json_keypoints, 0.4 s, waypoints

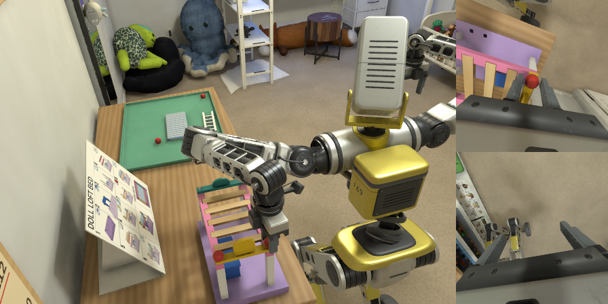R 320 -338 220, 0 0 -100, 0 -100 0, 110. L -168 390 204, 0 0 -100, -100 -8 0, 34. Base. Camera -711 583 913, 79 -16 -60, -26 -96 -8
{"right": {"points": [320.3, -338.2, 340.5, 320.4, -273.2, 220.5, 320.2, -403.2, 220.5]}, "left": {"points": [-167.7, 390.7, 323.6, -195.2, 388.1, 203.7, -141.2, 392.6, 203.5]}, "base": [0.0, 0.0, 0.000]}

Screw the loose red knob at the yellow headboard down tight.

{"left": {"points": [-167.7, 389.2, 323.5, -176.2, 395.1, 203.5, -159.0, 384.4, 203.4]}, "base": [0.1, 0.0, 0.000]}
